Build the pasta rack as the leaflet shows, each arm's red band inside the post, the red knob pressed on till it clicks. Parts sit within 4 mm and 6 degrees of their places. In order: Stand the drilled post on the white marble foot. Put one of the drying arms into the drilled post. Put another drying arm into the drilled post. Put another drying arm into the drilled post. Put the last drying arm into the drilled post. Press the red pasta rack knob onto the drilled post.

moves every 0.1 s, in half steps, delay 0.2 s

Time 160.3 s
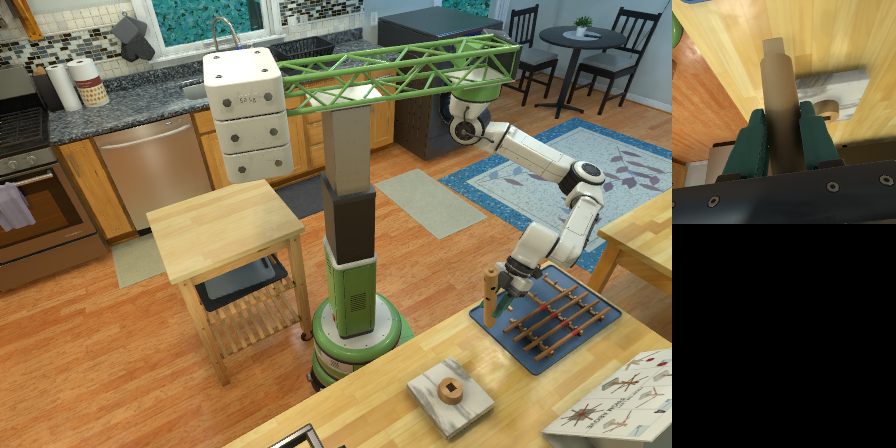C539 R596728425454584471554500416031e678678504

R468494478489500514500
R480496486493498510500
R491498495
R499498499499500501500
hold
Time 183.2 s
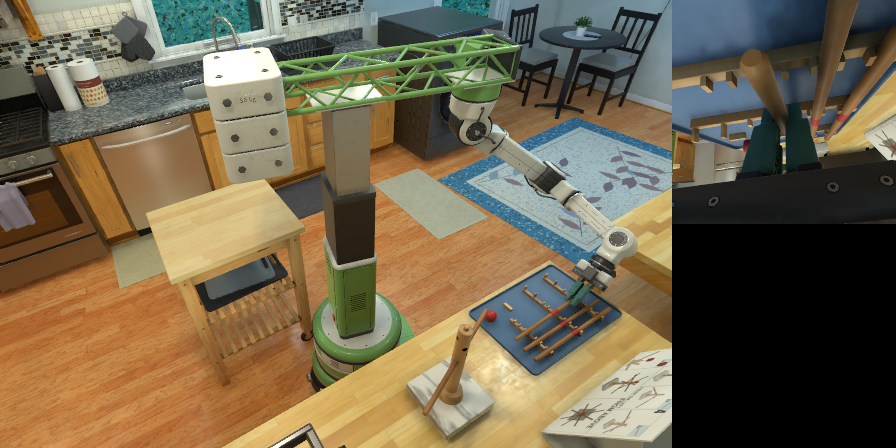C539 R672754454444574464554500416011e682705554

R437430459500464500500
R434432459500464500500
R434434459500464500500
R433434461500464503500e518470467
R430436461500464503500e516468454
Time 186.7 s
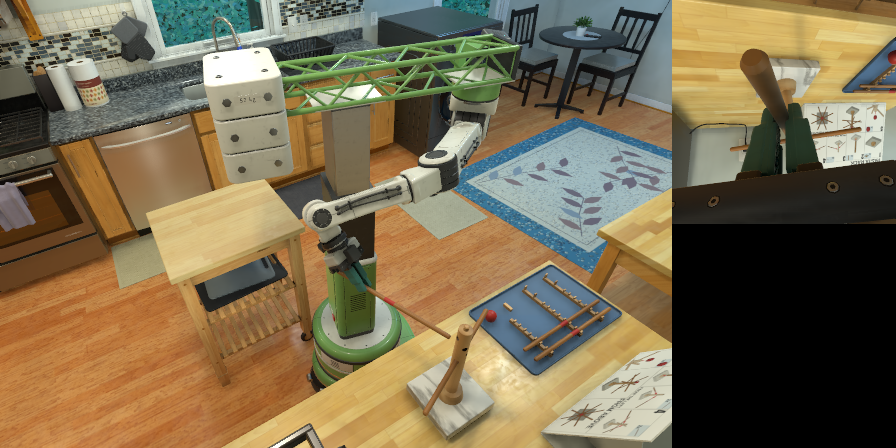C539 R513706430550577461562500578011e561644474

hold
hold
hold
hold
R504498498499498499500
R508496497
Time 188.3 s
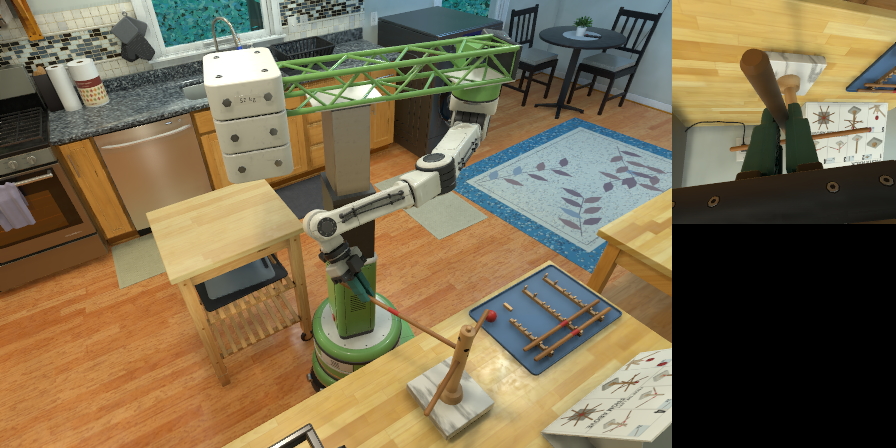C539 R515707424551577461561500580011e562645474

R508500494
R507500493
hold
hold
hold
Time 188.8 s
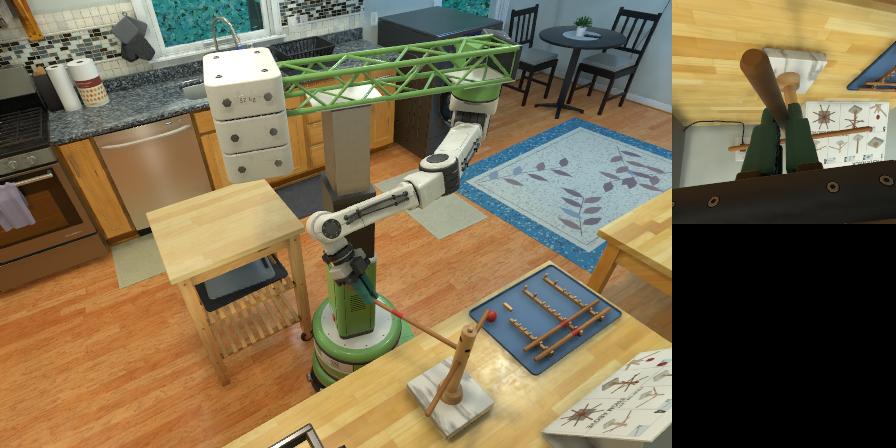C539 R518707422551577461561500580011e564645473

R507500496
R517500488
R529500478
R539500471
R547502465
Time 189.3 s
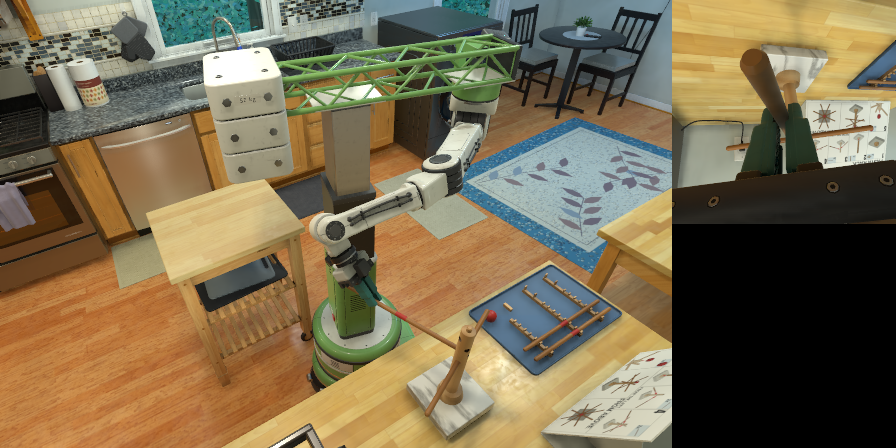C539 R520708420551577461561500579011e565645472

R549502463e535494486
R550502462e532494486
R551500461e534494488
R550502462
R551502463
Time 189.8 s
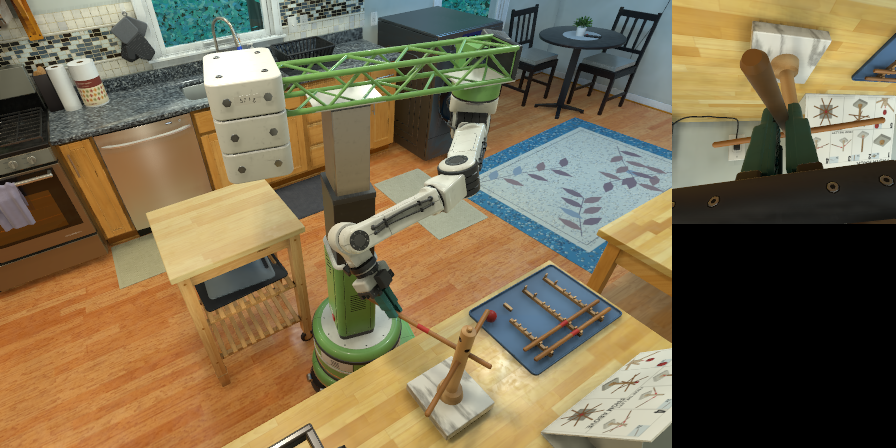C539 R533708410551577461561500580011e575644468

R550502462
R547502465
R540502469
R532500475
R522500482
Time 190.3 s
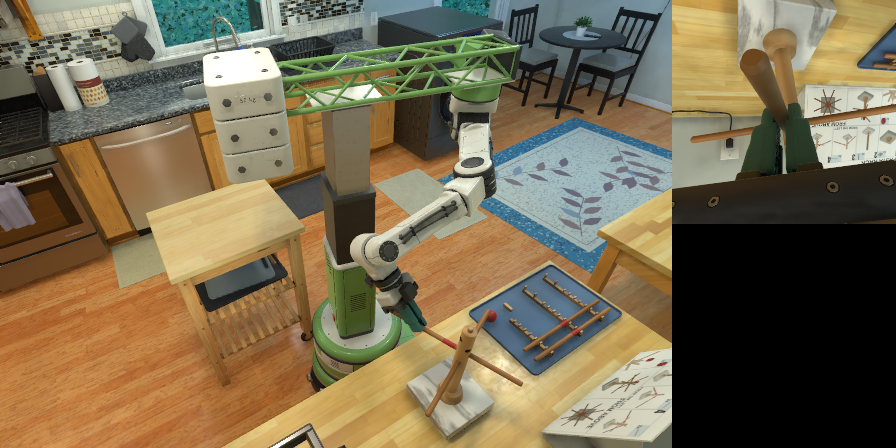C539 R546709400551577461561500580011e584645465

R515500490
hold
R500502500499500499500
hold
R500504500500500497500
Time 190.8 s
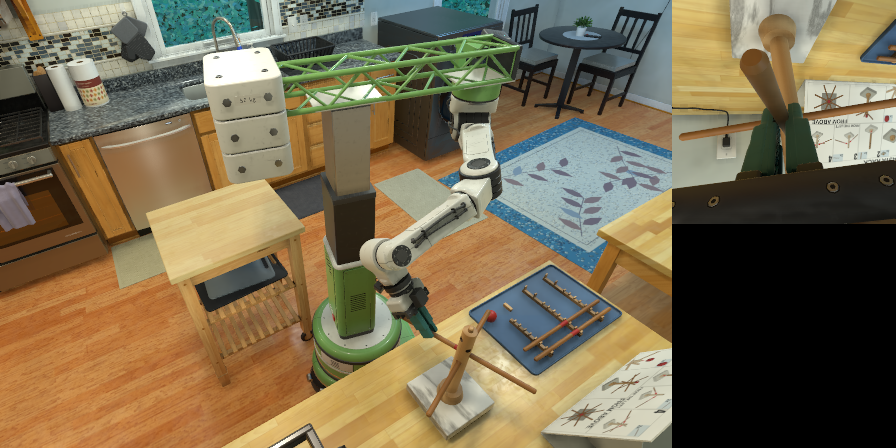C539 R551709397551577461561500580011e588645465

hold
R499504501499500499500
hold
R500504500500500500515
hold
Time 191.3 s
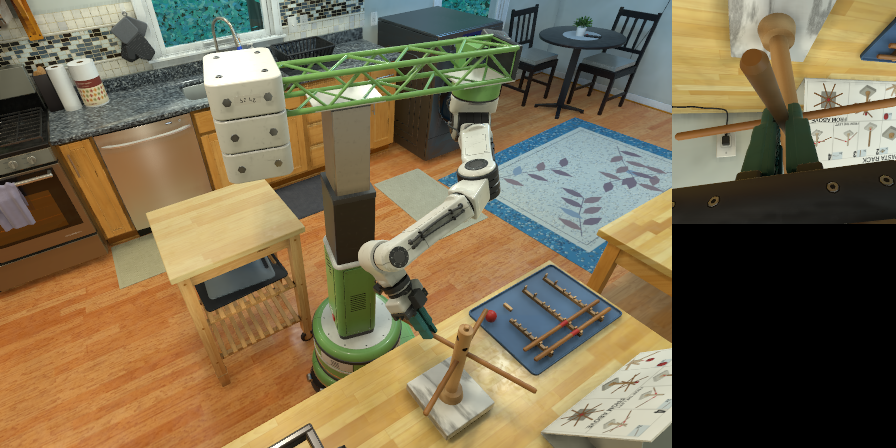C539 R551710397553575460561500580011e587646465

hold
hold
hold
hold
hold
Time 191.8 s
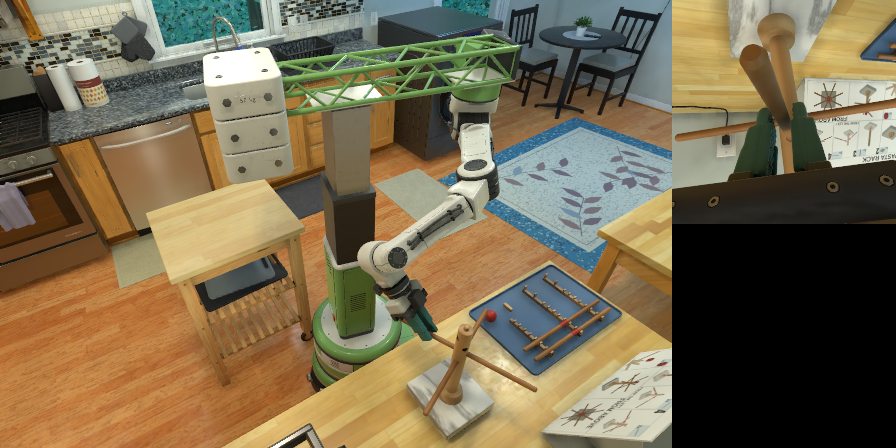C539 R551711397553575460561500580023e586646465

hold
hold
R499486504500502500500
R503472511500504500500e516472498
R525462521503514503500
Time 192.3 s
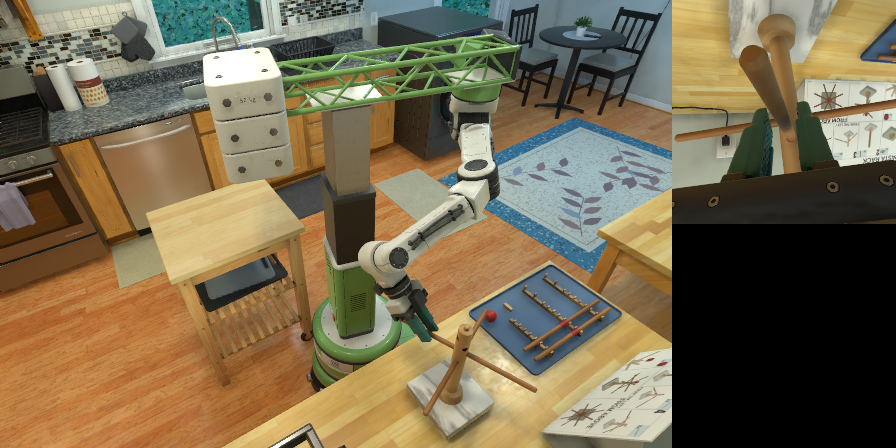C539 R551710397552575460561500579026e587645465

R549460530506524506500
R570464534509530508500
R579474536509532508500e642454513
R584482536509534508500e635456524
R586486538509534505500
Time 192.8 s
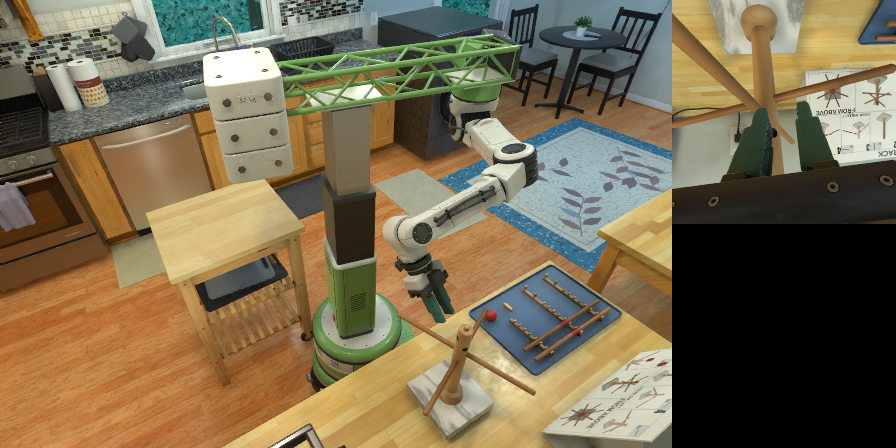C539 R564700405538580453577500564026e615633465

R586488538510534504500
R587492536510536504500e623482551
R586496535507536504500e617484559
R586504535506536503500e612494565
R584512533504536501500e605504570
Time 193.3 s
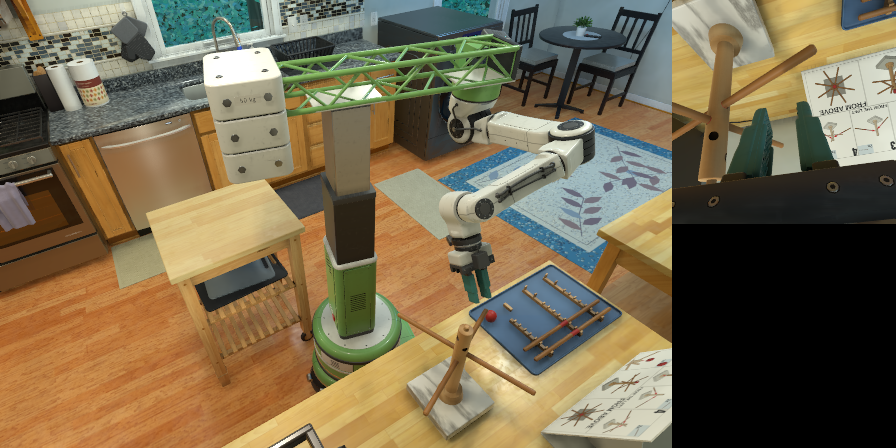C539 R585698413521584450592500538026e642627474

R584518530504536501500e598510574
R584526530504536501500e591516578
R584532530503536500500
R583536529501536499500
R581538528500536500500e569532585
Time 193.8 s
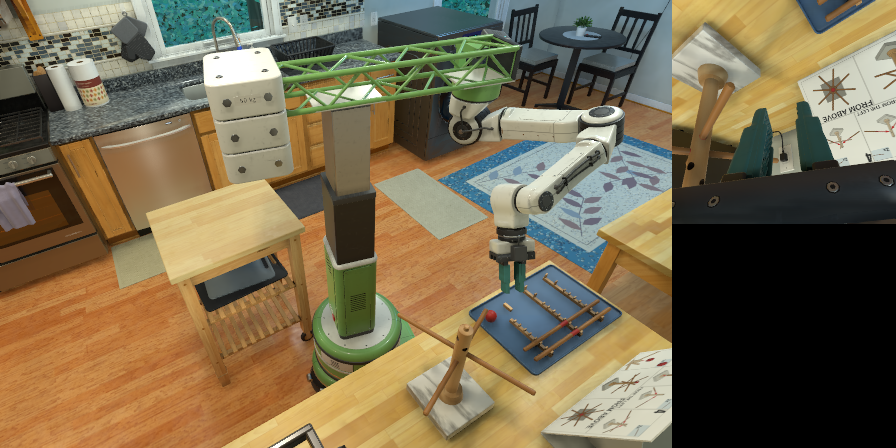C539 R610704423501586450600500502026e675629498

R581542528500536500500
R581544528499536501500
R581546528496536502500e549554588
R580548529496536502500e539558584
R580546529496536502500e535570583
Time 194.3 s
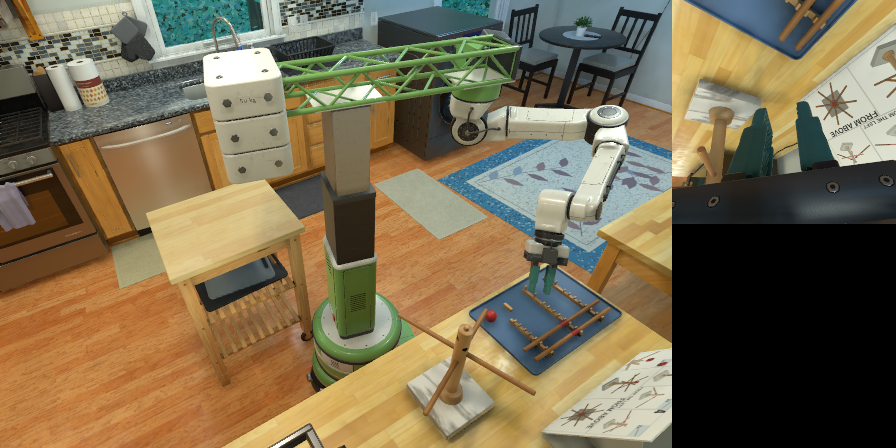C539 R630714430485586451596501472026e689638516

R580546526493536502500e525586584
R580548526492536503500e515594580
R578548528493538504500e503596566
R577546529492538506500e494592555
R576546528492536506500
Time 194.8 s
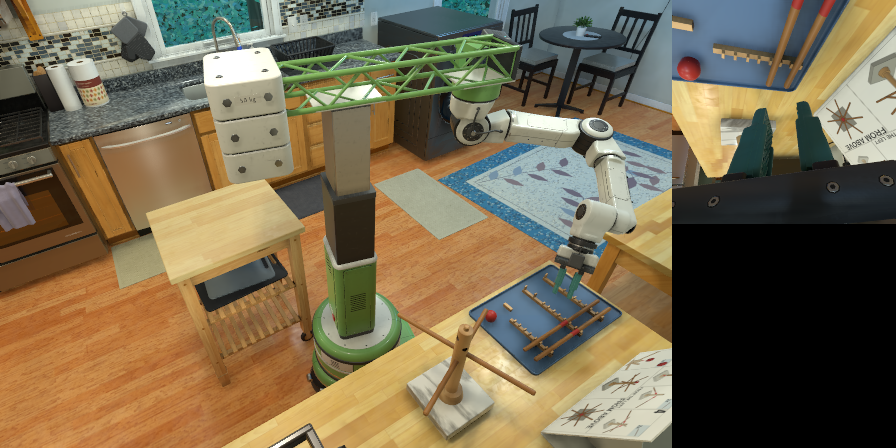C539 R655728438465582455579501439026e697664543

R574546526492534506500
R571546527493534507500
R563544524493528507500e486542495
R549538519494522506500
R530530512497514503500
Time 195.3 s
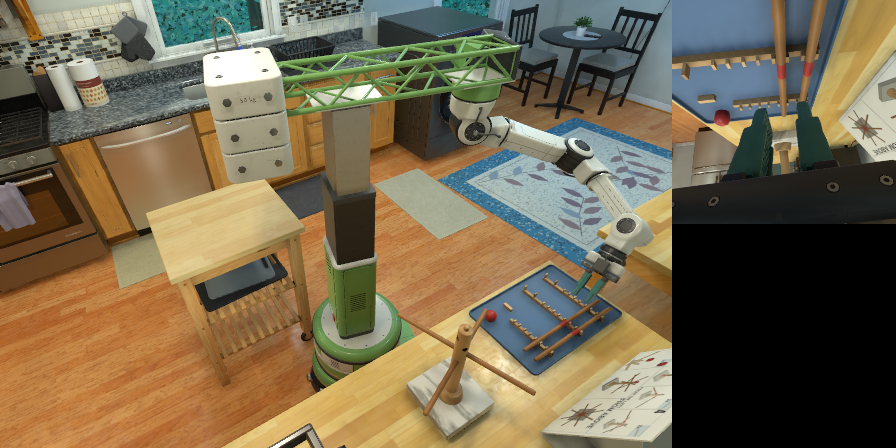C539 R674740445446576463557500418026e693682548

R514522505499508501500
R504510501
hold
hold
hold
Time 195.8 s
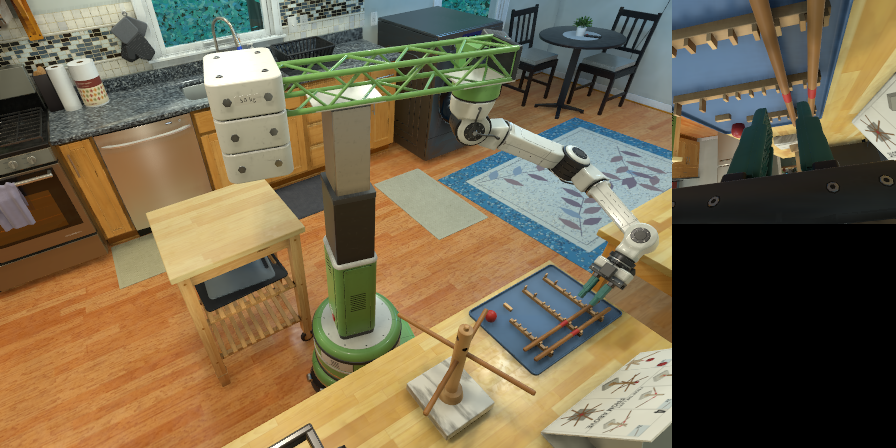C539 R678745447442574466550500414026e691686545

R501514501
R501528501
R500538500
R499544499
R500544500e491518489
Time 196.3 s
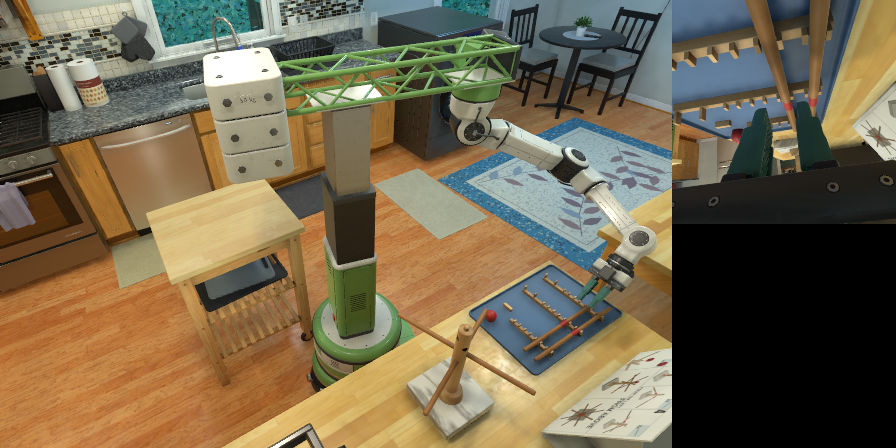C539 R679751447442574466550500414026e690689545

R500540500e491514489
R500532500e491512492
R500524500
R500512500
hold
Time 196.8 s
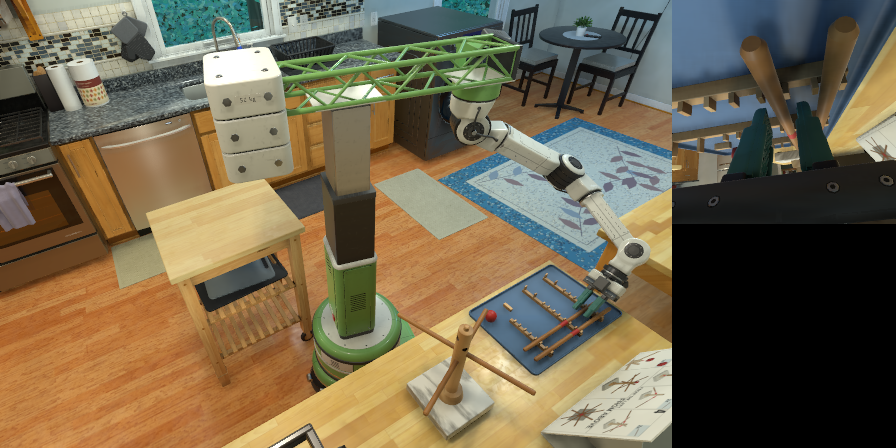C539 R679761447442574466550500414026e687693542

hold
R500498500500500500474
hold
hold
R500500500
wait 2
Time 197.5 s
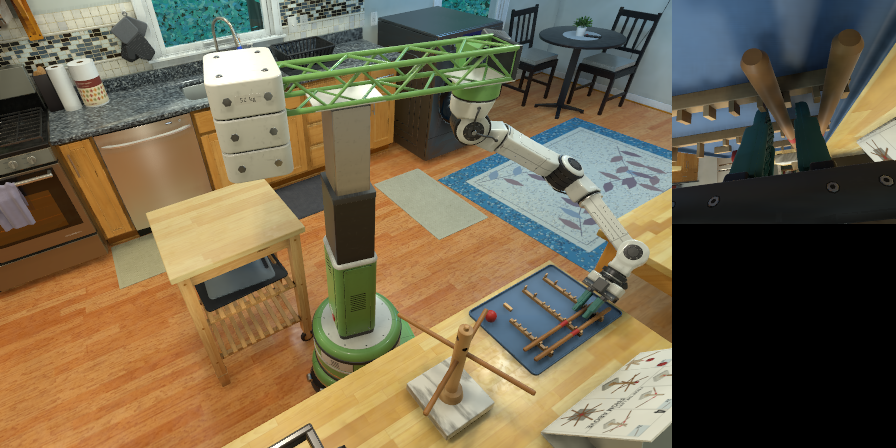C539 R679761447442574466550500414019e687693542

hold
hold
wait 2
R497486500
R494468497500496500500
R481442491500490500500
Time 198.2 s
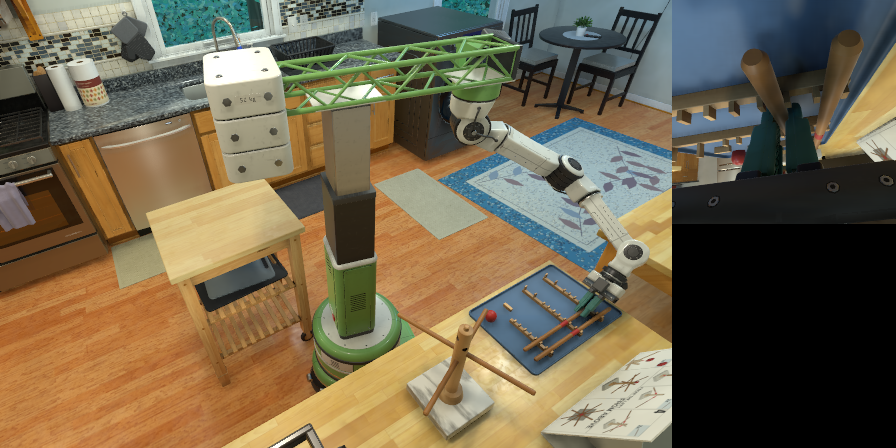C539 R679760447442574466550500414011e688693542

R464426485500482500500e521466533
R449420481500476500500e523458533
R439420477500470500500
R434422473500468500500
R433424472500466500500
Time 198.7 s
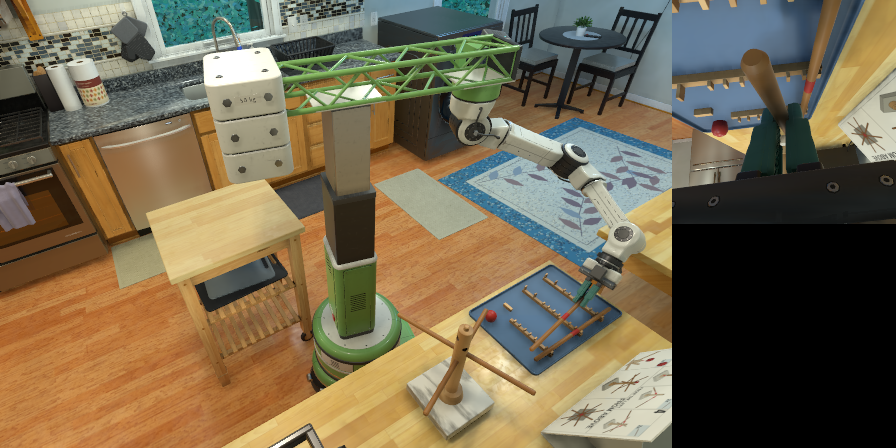C539 R670743444449575458563500423011e692686549

R431426473501466501500e520426488
R430428475500466503500e518408470
R430430475499466501500
R430434475500468500500
R429438476501470501500e494402436
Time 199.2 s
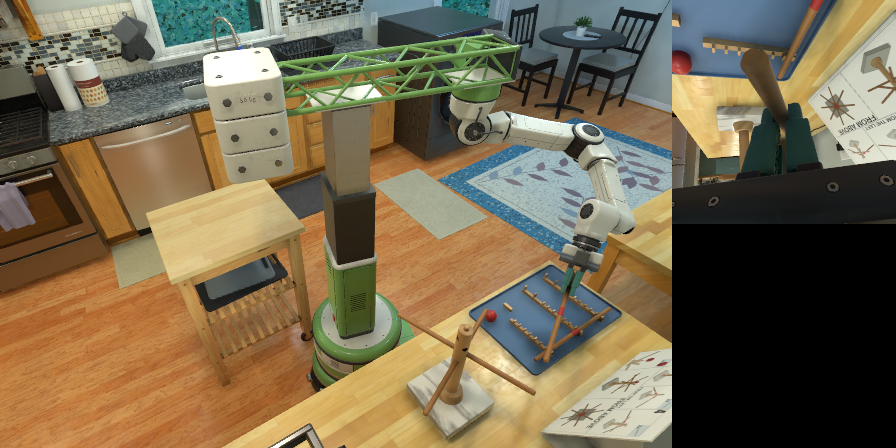C539 R650721436467575443586499449011e698661545

R429442476501470501500e487440435
R426444476501470501500e480466428
R422446475501468501500
R416452478501468501500
R410456481500468500500
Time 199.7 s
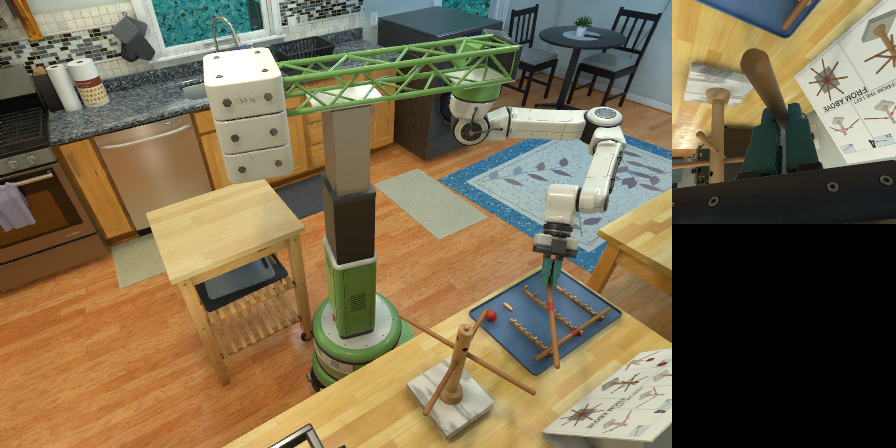C539 R632707430482575437596500472011e695646531

R406464488500470500500e442474392
R402472495500474500500e435476394
R401480502500476500500e427486397
R398488508501476501500e413490397
R400490518501478501500e407488406
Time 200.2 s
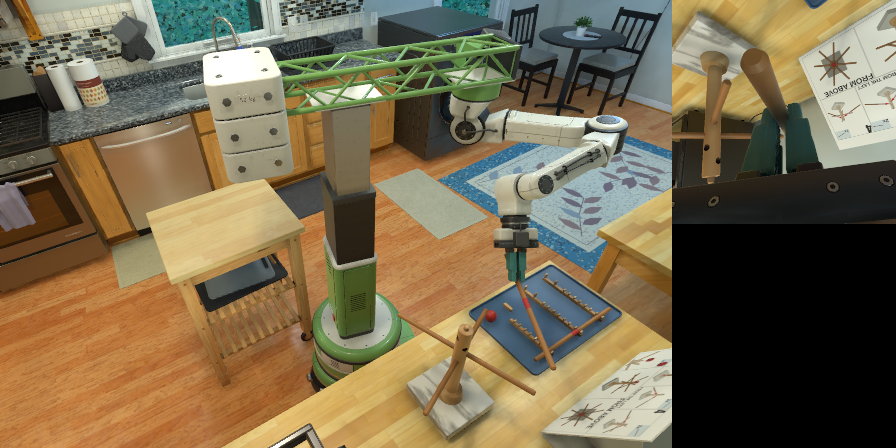C539 R607697426499576435600500499011e682639504

R405492531501480499500
R408494545501484499500e403484427
R412498554500486500500e404478439
R418500563500488500500e402488446
R422502570501490501500e404500453
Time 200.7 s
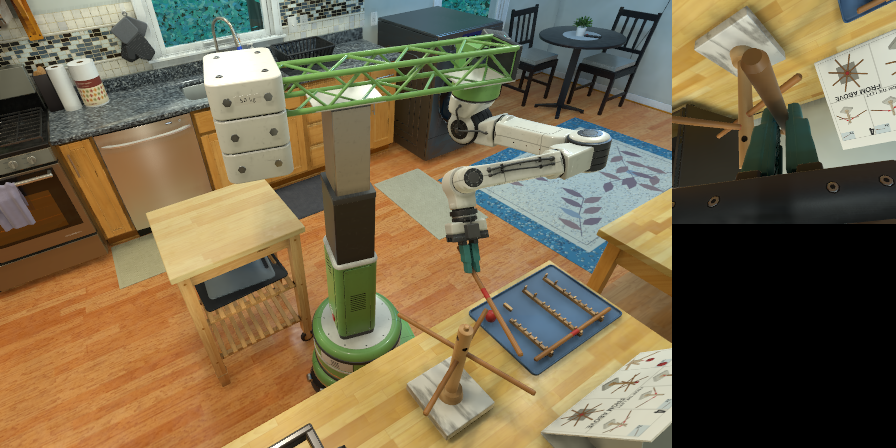C539 R580695435511576436598500518011e658636480

R428506567e410506461
R435510557e413484472
R449516539501508499500e430464486
R464520524501516499500e460476495
R478518509501514501500
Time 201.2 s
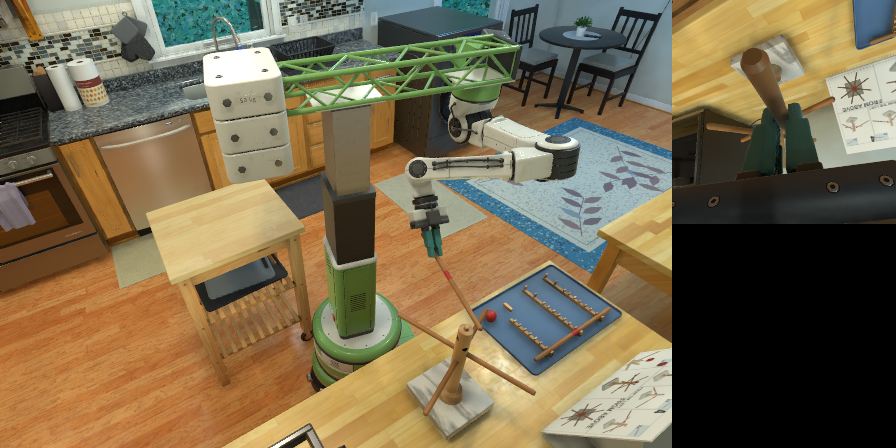C539 R560698452514576437598500521011e629631468

R487512499501510501500
R493506496501506501500
hold
hold
hold
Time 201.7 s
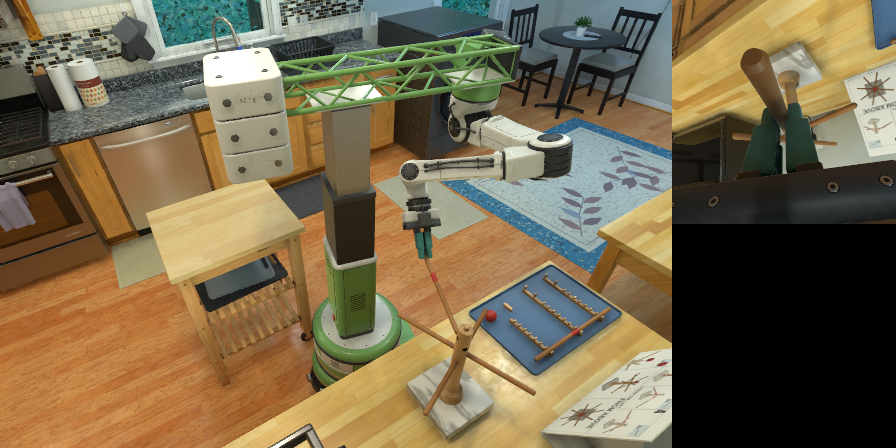C539 R556701453508577437599501513011e628631467

R500500497
R500500494499500499500
R501500493
R501500490
R501500490500498500500
R501500490
R501500490
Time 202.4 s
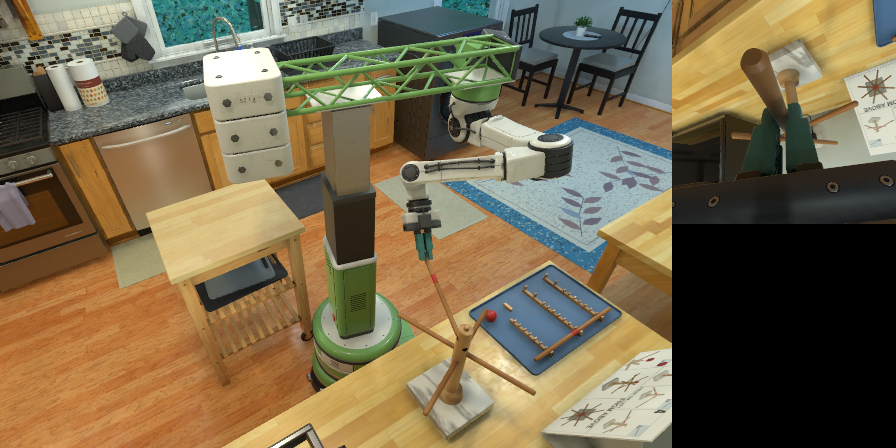C539 R557701451508577436599500513011e628632467

R503500489
R503500489
R501498490
R501498490
R500500489e501494501
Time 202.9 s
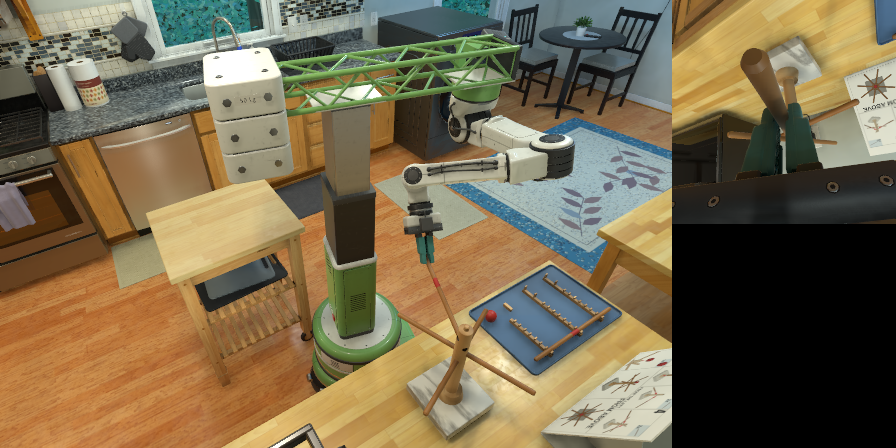C539 R557701448509577437599500514011e629632468

R500500489
R501500490
R501500493
hold
R500498500
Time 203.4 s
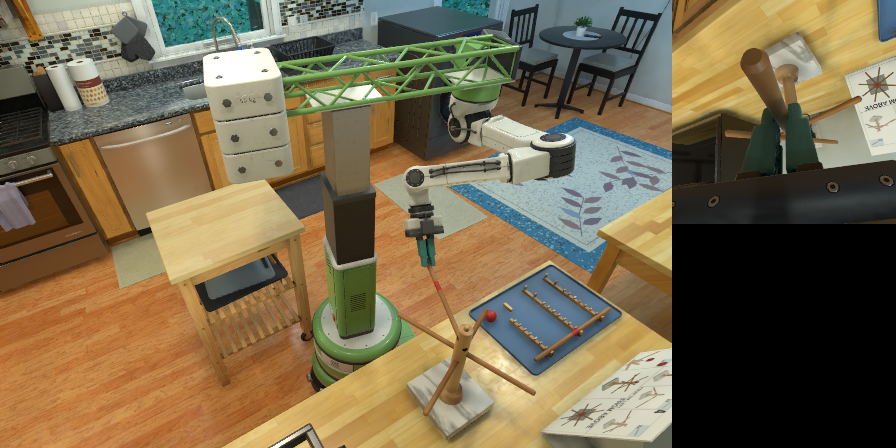C539 R557701445509577437599500514011e630632468

hold
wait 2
R501500493
R504500482
R506500464
R506502450e511502503
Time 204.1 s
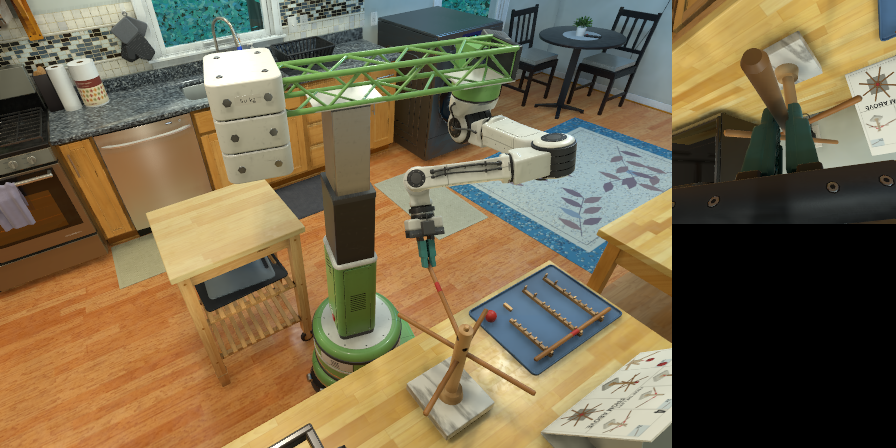C539 R558701444509577437599500514011e631632468

R507502443e511502503
R508502439e511502503
R510502438e511506503
R510502438e507508501
R508502439e506510500
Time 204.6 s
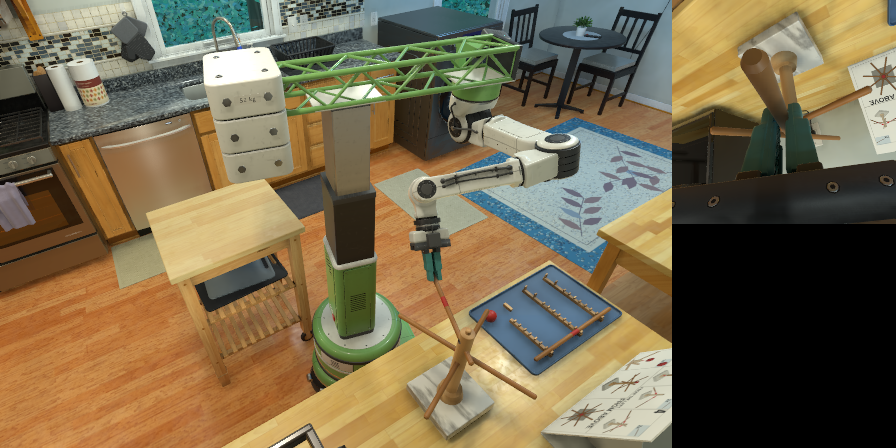C539 R559702431509577437599500514011e633633469

R507502438e501510499
R508502439e501510499
R508502442e497510497
R507500449e499506499
R506500459
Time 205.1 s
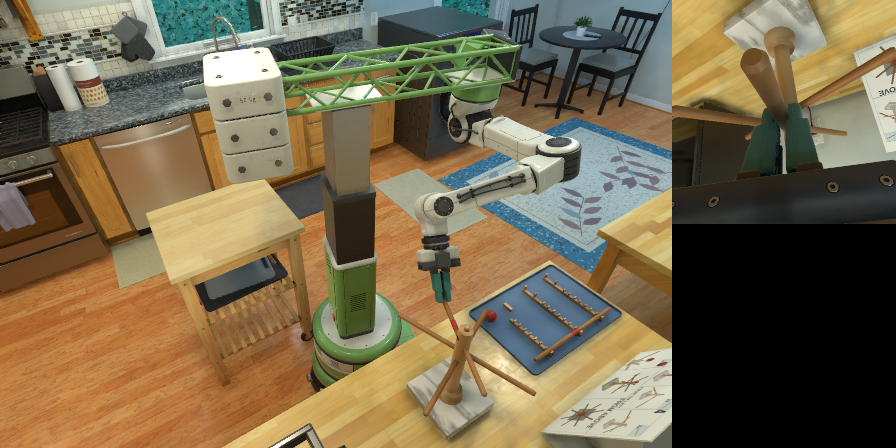C539 R562703412509577437599500514011e634636468

R504500473
R501500484
R501500493
R500502497
R500502500497500500500
